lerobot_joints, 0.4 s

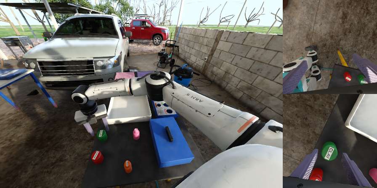R joints 88 1 -101 62 94 -80 65, 520 20 83, -1 0 -100, -9 -100 0, 67. L joints 112 72 -76 121 116 -116 -35, 320 320 338, 0 0 -100, 100 0 0, 128. Torso joints 388. Base. Head -29 37. Camera 146 -42 571, 70 -38 -61, -48 -88 0
{"right_j1.pos": 87.6, "right_j2.pos": 0.9, "right_j3.pos": -100.9, "right_j4.pos": 61.6, "right_j5.pos": 93.6, "right_j6.pos": -79.5, "right_j7.pos": 65.5, "right_grip.pos": 53, "left_j1.pos": 112.0, "left_j2.pos": 72.1, "left_j3.pos": -76.1, "left_j4.pos": 120.8, "left_j5.pos": 115.7, "left_j6.pos": -115.5, "left_j7.pos": -34.7, "left_grip.pos": 100, "t1.pos": 388.4, "forward.pos": 0.0, "left.pos": 0.0, "turn_left.pos": 0.0, "pan.pos": -28.6, "tilt.pos": 37.2}

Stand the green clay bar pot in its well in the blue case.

{"right_j1.pos": 84.6, "right_j2.pos": 0.1, "right_j3.pos": -102.0, "right_j4.pos": 60.2, "right_j5.pos": 91.3, "right_j6.pos": -77.1, "right_j7.pos": 65.5, "right_grip.pos": 49, "left_j1.pos": 112.0, "left_j2.pos": 72.1, "left_j3.pos": -76.1, "left_j4.pos": 120.8, "left_j5.pos": 115.7, "left_j6.pos": -115.5, "left_j7.pos": -34.7, "left_grip.pos": 100, "t1.pos": 388.4, "forward.pos": -0.1, "left.pos": 0.0, "turn_left.pos": 0.0, "pan.pos": -28.6, "tilt.pos": 37.4}
